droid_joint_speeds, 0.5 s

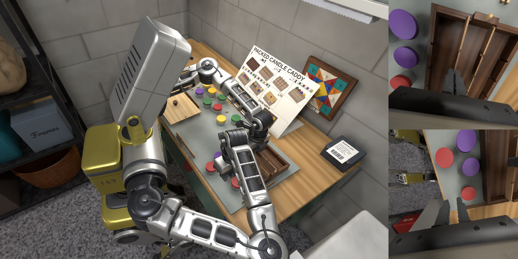R joints 89 36 -76 125 -83 101 -19, 326 -102 119, 0 0 -100, 95 31 0, 18. L joints 105 8 -111 79 -71 75 -6, 470 -1 62, 0 0 -100, 95 32 0, 2. Torso joints 356. Base. Camera 117 -467 818, 15 65 -74, 97 -23 -1

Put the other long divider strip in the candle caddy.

[0.00, 0.00, 0.00, 0.00, 0.00, 0.00, 0.00, 0.84, -0.06, -0.01, -0.03, -0.01, -0.04, -0.05, 0.01, 1.00, 0.000, 0.000, 0.000, 0.000]
